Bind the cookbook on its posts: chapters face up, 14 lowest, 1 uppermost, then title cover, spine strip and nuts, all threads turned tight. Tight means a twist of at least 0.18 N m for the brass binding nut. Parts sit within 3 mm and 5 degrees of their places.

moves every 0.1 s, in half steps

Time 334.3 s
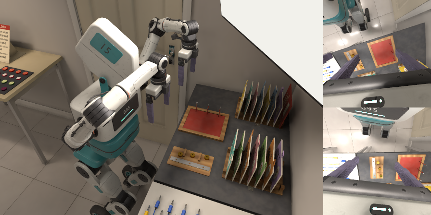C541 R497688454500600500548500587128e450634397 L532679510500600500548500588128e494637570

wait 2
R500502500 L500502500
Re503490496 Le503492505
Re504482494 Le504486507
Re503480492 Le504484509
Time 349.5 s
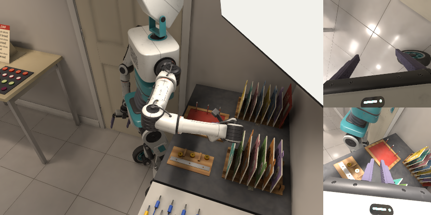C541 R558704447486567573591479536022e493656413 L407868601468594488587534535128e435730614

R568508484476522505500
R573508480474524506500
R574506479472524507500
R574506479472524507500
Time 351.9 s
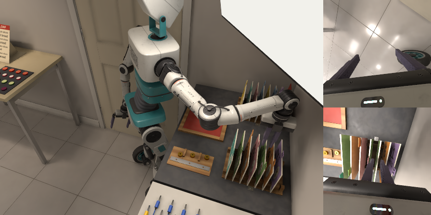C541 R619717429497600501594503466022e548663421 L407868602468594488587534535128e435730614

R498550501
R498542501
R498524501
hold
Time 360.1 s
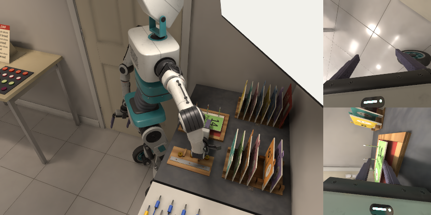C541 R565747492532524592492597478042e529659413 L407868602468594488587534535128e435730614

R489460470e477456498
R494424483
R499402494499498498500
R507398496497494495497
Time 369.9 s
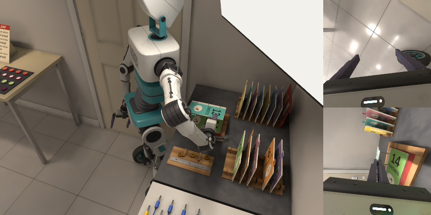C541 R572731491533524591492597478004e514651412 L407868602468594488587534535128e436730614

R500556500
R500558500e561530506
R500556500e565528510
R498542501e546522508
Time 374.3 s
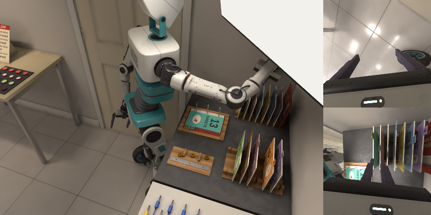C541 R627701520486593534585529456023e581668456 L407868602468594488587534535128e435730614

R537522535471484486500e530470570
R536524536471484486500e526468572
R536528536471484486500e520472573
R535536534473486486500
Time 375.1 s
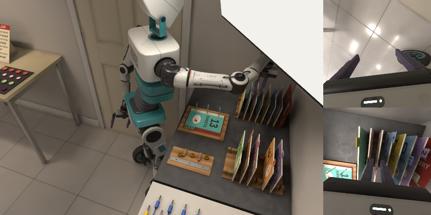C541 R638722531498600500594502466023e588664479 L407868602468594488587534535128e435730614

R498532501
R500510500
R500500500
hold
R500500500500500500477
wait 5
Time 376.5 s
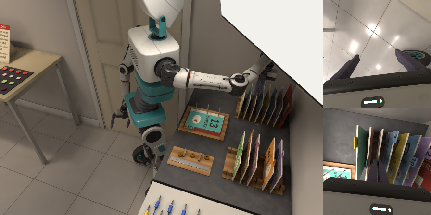C541 R638724531498600501594502466004e587667478 L407868602468594488587534535128e435730614

R500494500
R500468500
R500440496503500501500
R492426475512500496500
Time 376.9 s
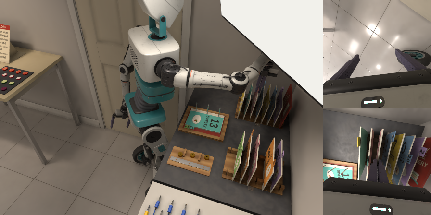C541 R638718531497600501594503466004e588664478 L407868602468594488587534535128e435730614

R484428450522500491500
R478438433530500489500
R475450427535500489500
R474456424538500490500
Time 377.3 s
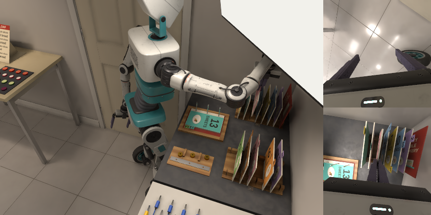C541 R634704518506597522594502467004e580663453 L407868602468594488587534535128e435730614

R473454422537502489500
R474454424535502489500
R474454424535500489500
R475452423537500489500
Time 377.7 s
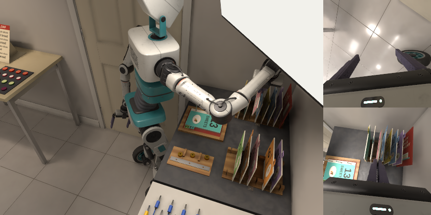C541 R627693499516585551594503466004e561664429 L407868602468594488587534535128e435730614

R475450421536500487500
R475450421534500488500
R475450421535502489500
R473452422537502489500
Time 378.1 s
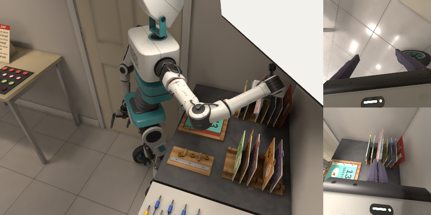C541 R622682481524566572594503466004e538658416 L407868602468594488587534535128e435730614

R471454427535502489500e420478477
R464466444535504498500e435488485
R455484468533508508500
R451508495529510517500
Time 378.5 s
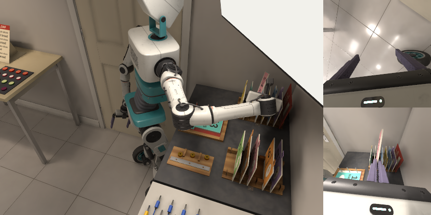C541 R613676471528546585592513463004e521653412 L407868601468594488587534535128e435730614

R448524517526510525500
R449532527523510529500
R450532529521510530500
R449532527523510529500
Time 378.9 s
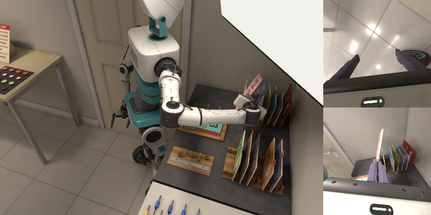C541 R603682476526537589585535460004e511651412 L407868602468594488587534535128e435730614

R449532527523512529500
R451532527523512529500
R451532527520510528500
R451532527520510528500
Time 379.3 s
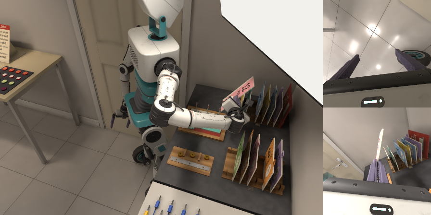C541 R591690483528526592569562462004e502649413 L407868602468594488587534535128e435730614

R451532527521510530500
R451532527521510530500
R450536525519510531500
R451538522518510531500
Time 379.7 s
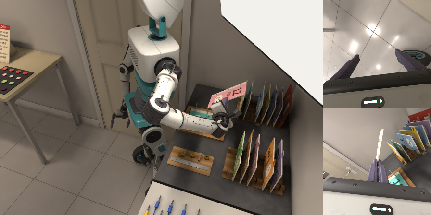C541 R580698488531518593549581468004e496648414 L407868602468594488587534535128e435730614

R452540521516510532500
R452542521512508534500
R452544519509508536500
R452546517507508537500
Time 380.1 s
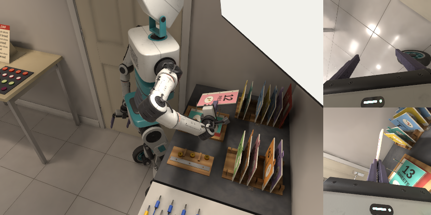C541 R571706492534517593527592473004e493646415 L407868602468594488587534535128e435730614

R453548514506506535500e503492501
R455548513506504535500e508496498
R458550514504504536500
R468556511503504528500
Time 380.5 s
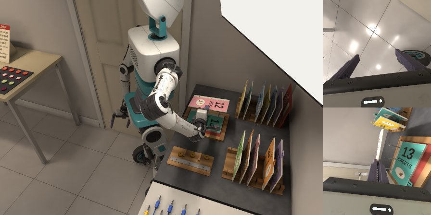C541 R560719496533523592496597477004e495644415 L407868602468594488587534535128e436730614

R479556508502502517500
R492536502
hold
R500500500
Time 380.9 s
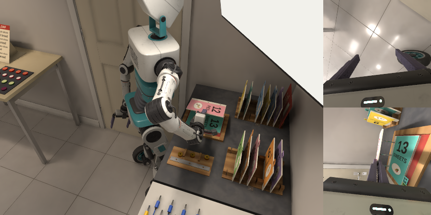C541 R558725496532524592492597477004e499647413 L407868601468594488587534535128e436730614

hold
R500502500
R501512497
R501522497502502499500
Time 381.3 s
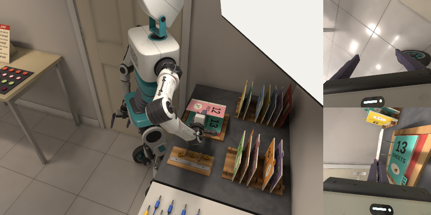C541 R558727496532524592492597477004e499648413 L407868602468594488587534535128e436730614

R502530499
R502538499
R500550500
R500556500e547536495
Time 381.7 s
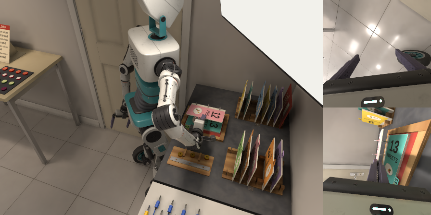C541 R559736496533523592492597478004e504655412 L407868602468594488587534535128e436730614

R500554500e570526497
R501548502e592514501
R500530500e570504506
R500512500e526502503
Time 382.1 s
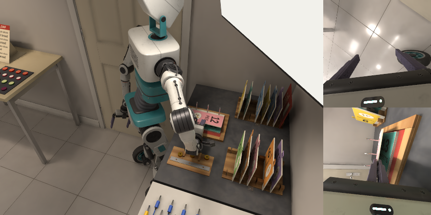C541 R559745496533524592492597478004e520659412 L407868601468594488587534535128e436730614

hold
hold
R500500500500500500538
hold
hold
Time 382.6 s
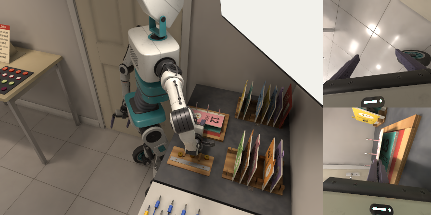C541 R559745496533524591492597478005e521659412 L407868602468594488587534535128e435730614

hold
hold
hold
R498498496
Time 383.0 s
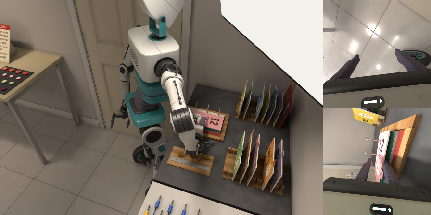C541 R559745496533524591492597478042e521659412 L407868602468594488587534535128e435730614

R493498481
R488494466e494484501
R489462468e479458502
R495426480e453432503
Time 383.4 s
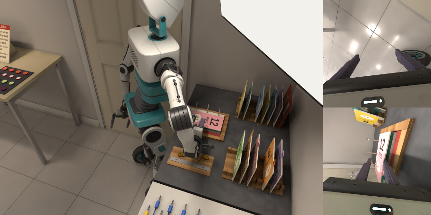C541 R557741491533524591492597478042e518654412 L407868601468594488587534535128e435730614

R505406491496496497500
R515404495494492492497
R530428494489486487500
R543454492485480483500
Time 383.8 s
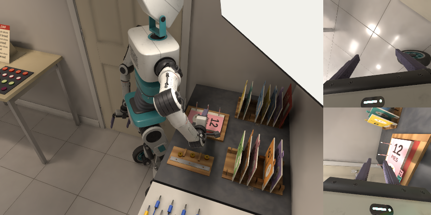C541 R559724489530527592497596473042e507638415 L407868602468594488587534535128e436730614

R551472490481478480500
R550480489480478478496
R548482490480478478500
R548482490481478480500
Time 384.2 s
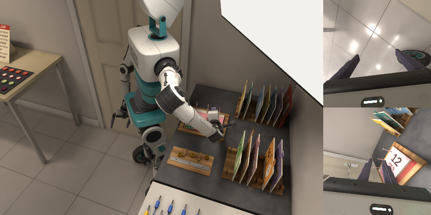C541 R571717486517538591519589459035e510636415 L407868601468594488587534535128e436730614

R550482489481478480500
R549482487481478480495
R549484487480478481500
R549484487479478479500
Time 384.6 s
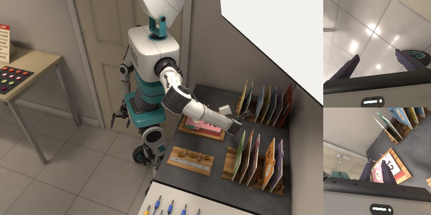C541 R580714484509548587537580452030e516636415 L407868601468594488587534535128e436730614

R550482489480478478500
R552482488481478480496
R551484486480478481500
R550484484480478481500
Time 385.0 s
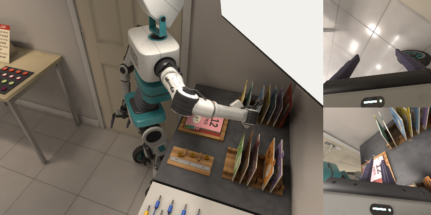C541 R591710481503561579557564449026e523639415 L407868602468594488587534535128e436730614

R550484480480480481500
R552486474478480482497
R552490465476478483500
R552494456475478486500
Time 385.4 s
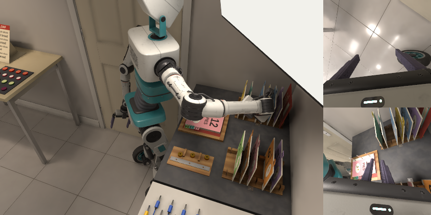C541 R604706475499575566575545451023e532646415 L407868602468594488587534535128e436730614

R551498446472480489500
R552500434471482490500
R551504423467484492500
R550506415466486494500
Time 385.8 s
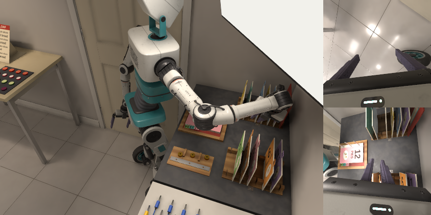C541 R615706461497587548584528454023e544663419 L407868602468594488587534535128e436730614

R549506414466486494500
R549506414466484494500e562516541
R548506412464484495500e554494538
R549504409464484495500
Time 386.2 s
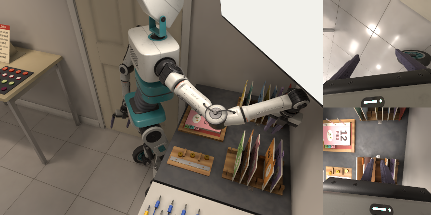C541 R625708444496596529589517458023e558669428 L407868601468594488587534535128e435730614

R550510411464484495500
R546520417466486494500
R532540442476490496500
R518558469487494497500
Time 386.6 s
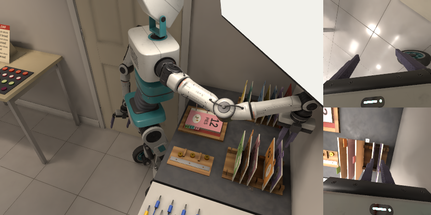C541 R634711426496600506593506465023e566667435 L407868602468594488587534535128e436730614

R506564486492496497500
R502556495
R500532500499500498500
hold
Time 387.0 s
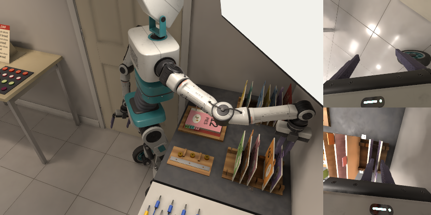C541 R635724424497600501594503467023e564671433 L407868602468594488587534535128e435730614

hold
hold
R500500500500500500477
hold
hold
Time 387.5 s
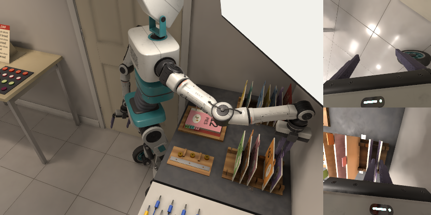C541 R635724424497600501594503467005e564671433 L407868602468594488587534535128e435730614

hold
R500494500
R502468499
R503440501502500499500
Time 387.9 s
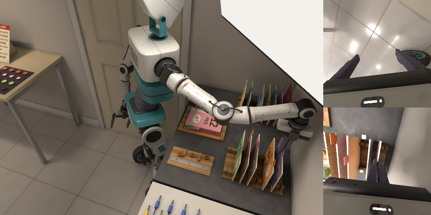C541 R636720424497600501594503466004e565670434 L407868601468594488587534535128e435730614

R507428514513500494500
R512430530524500490500
R517442539530502489500
R518456545534502488500
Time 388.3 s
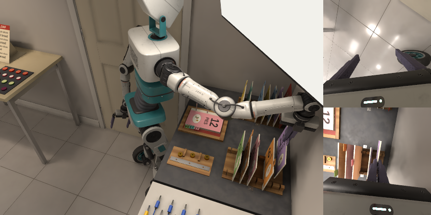C541 R638707429503599517594502466004e567665435 L407868602468594488587534535128e435730614

R518460545536500487500
R517460543536500487500
R518458545536500487500
R517458543534502488500
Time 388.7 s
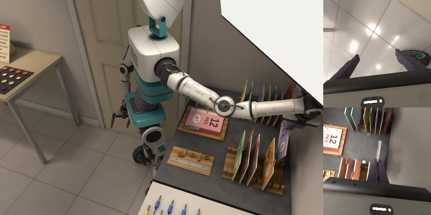C541 R642698439513589543594502467004e567664436 L407868602468594488587534535128e435730614

R517458543535502489500
R517458543537500489500
R519456542536500487500
R518456540536502487500
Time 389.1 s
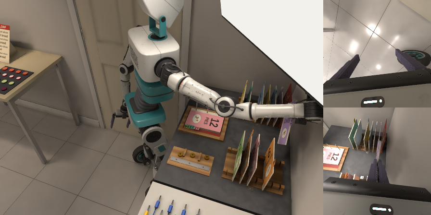C541 R646688448521573565594503467004e568663436 L407868602468594488587534535128e435730614

R516456541536502487500
R515454539536502487500
R515454539536500487500
R512454539535500489500
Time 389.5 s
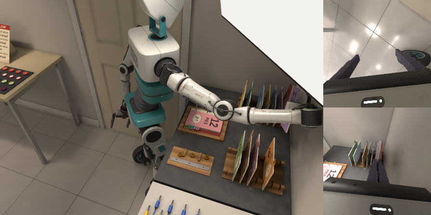C541 R650677458528547584594503467004e567667436 L407868602468594488587534535128e435730614

R501462538533502499500
R484470535531502509500
R466484526524502522500e478540486
R455498518518502531500
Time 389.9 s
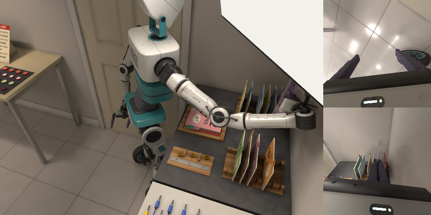C541 R645672465526532591592520466004e564675434 L407868601468594488587534535128e435730614

R450504516513500536500
R447506515513498536500
R449506514513498536500
R449506514511500537500
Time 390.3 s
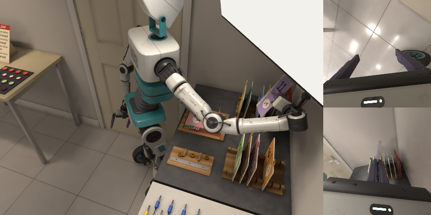C541 R634673468518529594583547470004e557680429 L407868602468594488587534535128e435730614

R449504514511500537500
R447506515513500536500
R446512518513500536500
R443518519511502537500
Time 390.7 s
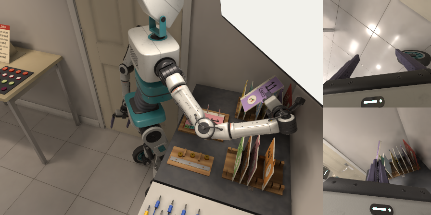C541 R622675472511524596566571474004e548685425 L407868602468594488587534535128e435730614

R435528523511506535500
R427540525511508535500
R422550527510512533500e421586517
R418560529509514531500
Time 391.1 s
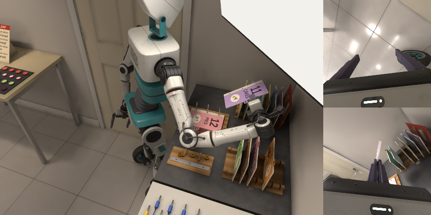C541 R606685478515521597543587475004e532700425 L407868602468594488587534535128e435730614

R419564531508514530500
R420566533504514527500
R420568533504516527500
R420570533504516527500
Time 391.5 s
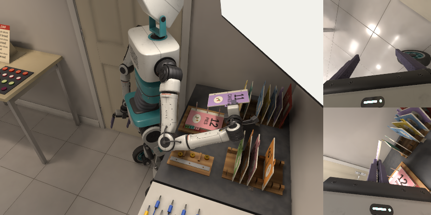C541 R588700485523521595521594474004e508714432 L407868602468594488587534535128e436730614

R422568532503516525500
R422568532505516524500
R422568532506516526500
R427568529503514525500
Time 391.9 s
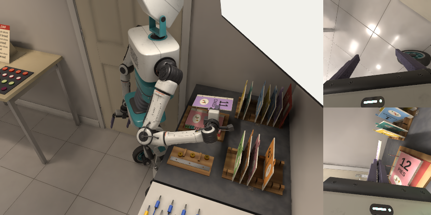C541 R571715492531523592499597476004e482718445 L407868602468594488587534535128e436730614

R450566520502508517500
R472560511503504510500
R488536504
R496512500
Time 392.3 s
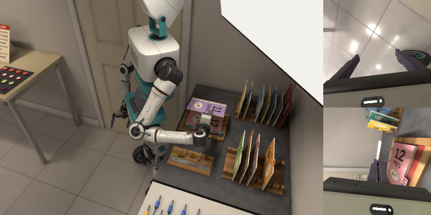C541 R566725494533524591492597478004e472718453 L407868601468594488587534535128e436730614

hold
hold
R501510497
R500522496
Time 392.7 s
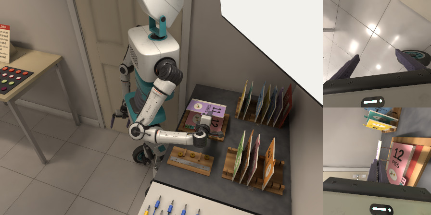C541 R566727494533524591492597477004e472718453 L407868602468594488587534535128e436730614

R501530497
R502534499
R500544500
R500554500
